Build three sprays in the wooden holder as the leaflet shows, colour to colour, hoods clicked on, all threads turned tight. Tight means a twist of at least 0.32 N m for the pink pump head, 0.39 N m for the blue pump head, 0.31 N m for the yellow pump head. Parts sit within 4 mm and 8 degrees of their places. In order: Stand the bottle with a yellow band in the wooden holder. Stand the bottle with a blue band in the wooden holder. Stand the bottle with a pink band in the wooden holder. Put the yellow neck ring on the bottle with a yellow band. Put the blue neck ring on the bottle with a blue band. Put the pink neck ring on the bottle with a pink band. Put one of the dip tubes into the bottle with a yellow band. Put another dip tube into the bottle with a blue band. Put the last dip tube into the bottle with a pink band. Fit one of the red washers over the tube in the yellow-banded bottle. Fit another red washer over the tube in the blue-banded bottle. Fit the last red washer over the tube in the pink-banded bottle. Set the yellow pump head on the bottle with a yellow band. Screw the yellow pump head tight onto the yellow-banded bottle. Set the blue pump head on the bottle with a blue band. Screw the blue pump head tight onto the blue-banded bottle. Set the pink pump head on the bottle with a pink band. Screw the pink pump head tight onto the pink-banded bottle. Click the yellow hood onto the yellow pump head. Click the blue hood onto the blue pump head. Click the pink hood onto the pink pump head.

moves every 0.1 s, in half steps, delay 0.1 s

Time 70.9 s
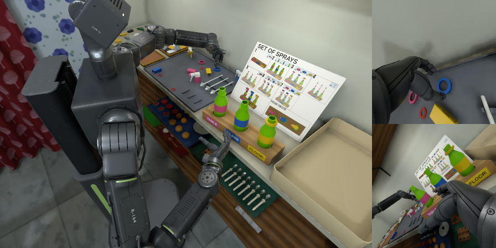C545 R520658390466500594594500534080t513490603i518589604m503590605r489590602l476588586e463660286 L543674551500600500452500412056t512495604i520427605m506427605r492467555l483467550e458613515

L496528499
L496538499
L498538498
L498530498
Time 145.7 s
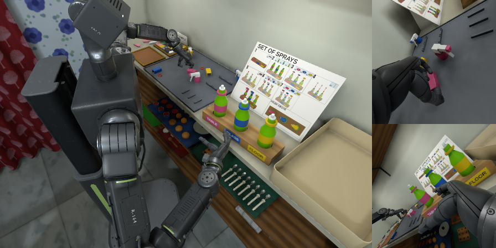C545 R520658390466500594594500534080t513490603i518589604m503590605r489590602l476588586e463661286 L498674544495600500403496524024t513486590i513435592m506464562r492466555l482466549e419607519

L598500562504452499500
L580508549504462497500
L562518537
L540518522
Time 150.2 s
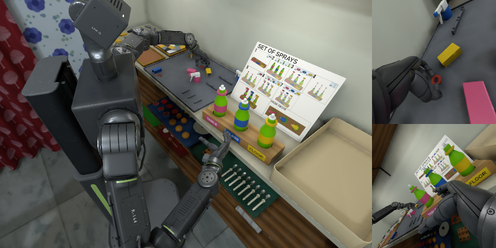C545 R520658390466500594594500534080t513490603i518589604m503590605r489590602l476588586e463661286 L519682557495600500400495496010t514477591i515445591m506464556r492466550l483466545e438617519

L498466498
L500472498
hold
hold
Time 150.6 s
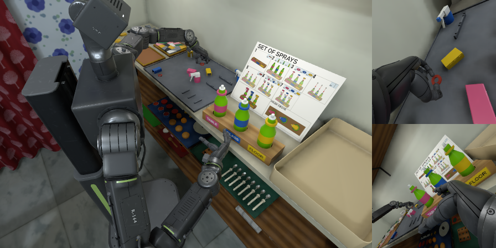C545 R520658390466500594594500534080t513490603i518589604m503590605r489590602l476588586e463661286 L519677557495600500400495496011t514477591i515445591m506463554r492465549l482466544e437616520

hold
L499470496500502500500
L502442490
L513418468498504498500
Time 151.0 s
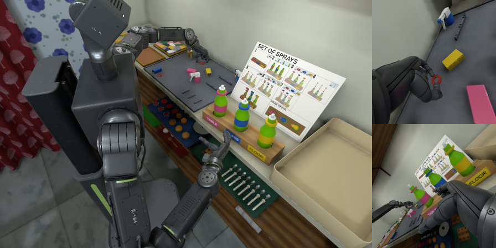C545 R520658390466500594594500534080t513490603i518589604m503590605r489590602l476588586e463661286 L519673557495600500400495497011t514477591i515445591m506463554r492465549l482466544e436614520

L526412444498504498500
L540424415496506499500e496478503
L549440398496506501500e508482501
L556456385496506501500t501496498i500505498
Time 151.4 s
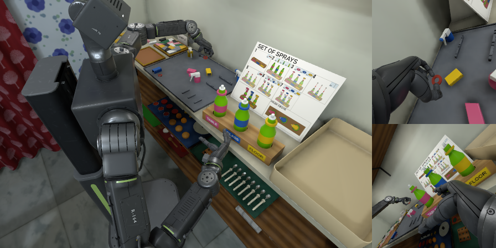C545 R520658390466500594594500534080t513490603i518589604m503590605r489590602l476588586e463661286 L526660544496600498400496500011t514477591i515445591m506463554r492465549l482466544e435611520

L557466380496506499500
L556470376496506499500
L558470376496506499500
L559470378496506499500
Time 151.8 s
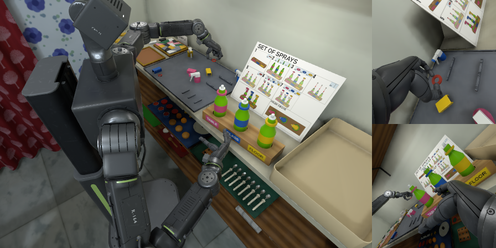C545 R520658390466500594594500534080t513490603i518589604m503590605r489590602l476588586e463661286 L536654523496600497400496504011t515477591i515445591m506463554r492465549l482466544e441610520

L559472378496506499500
L559472378496506499500
L559472378496506499500e570492483
L557470378496506499500e577494476
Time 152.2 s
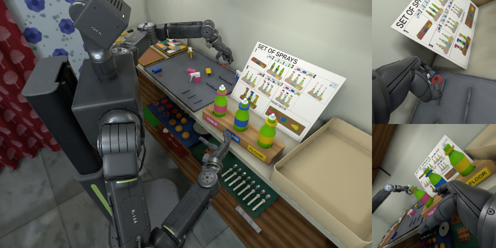C545 R520658390466500594594500534080t513490603i518589604m503590605r489590602l476588586e463661286 L547650502496600494400497507011t515477591i515445591m506463554r492465549l482466544e452610517

L557470378496506499500e581494472
L557470378496506499500e580494468
L557472378
L557472378496504499500
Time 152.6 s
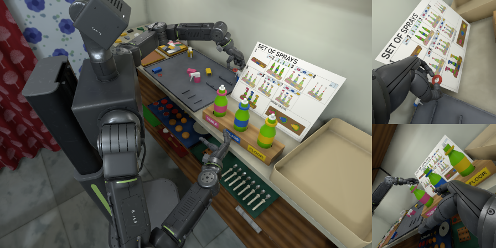C545 R520658390466500594594500534080t513490603i518589604m503590605r489590602l476588586e464661286 L558645480496600492401497511011t515477591i515445591m506463554r492465549l482466544e466609512

L554470377496506499500
L550470375496506499500
L544470374496506499500
L538472373498506498500e571484437
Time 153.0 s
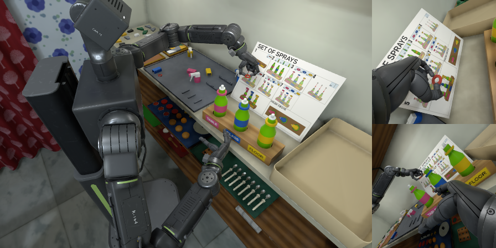C545 R520658390466500594594500534080t513490603i518589604m503590605r489590602l476588586e464661285 L567640458496599490401497514011t515477591i515445591m506463554r492465549l482466544e481608502

L531472370498506498500e569480431
L525472369496506499500e562480430
L519472368e558480427
L513472367496504499500
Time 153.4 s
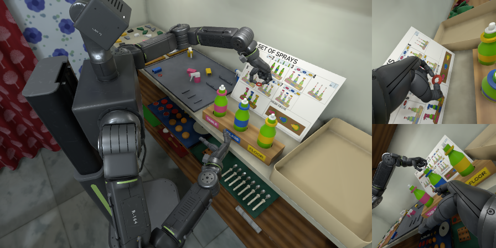C545 R520658390466500594594500534080t513490603i518589604m503590605r489590602l476588586e463661286 L573635435496599489402498518011t515477591i515445591m506463554r492465549l482466544e492604490

L504472366496504499500
L500474366496506499500
L497476369496506499500
L498486375496506499500
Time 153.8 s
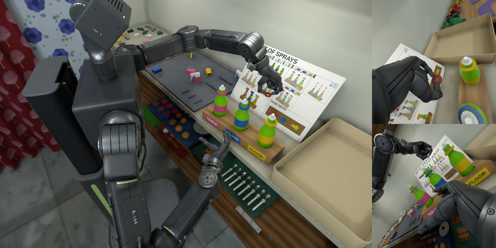C545 R520658390466500594594500534080t513490603i518589604m503590605r489590602l476588586e463661286 L574630411495599487402498521011t515477591i515445591m506463554r492465549l482466544e501601475

L495498385496506499500e531492421
L496516416
L497530450
L497528478
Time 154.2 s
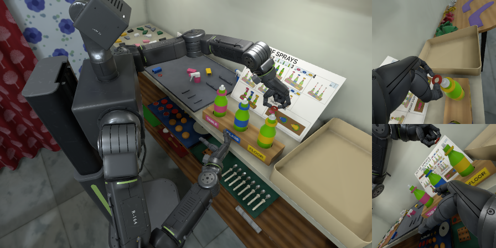C545 R520658389466500594594500534080t513490603i518589604m503590605r489590602l476588586e463660286 L574632394495599486403499523010t515477591i515445591m506463554r492465549l482466544e505601464

hold
hold
hold
hold
hold
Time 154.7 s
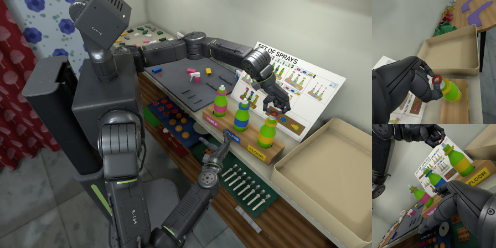C545 R520658390466500594594500534080t513490603i518589604m503590605r489590602l476588586e463660286 L574634393495599485403499523010t515477591i515445591m506463554r492465549l482466544e505602464

L497498505
L495498507
hold
hold
hold
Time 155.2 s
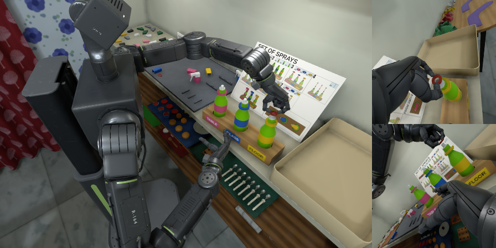C545 R520658390466500594594500534080t513490603i518589604m503590605r489590602l476588586e463660286 L573634394495599485403499523010t515477591i515445591m506463554r492465549l482466544e505602464

L498500502502500500500
L499502504506500497500
L499508504
L498516502
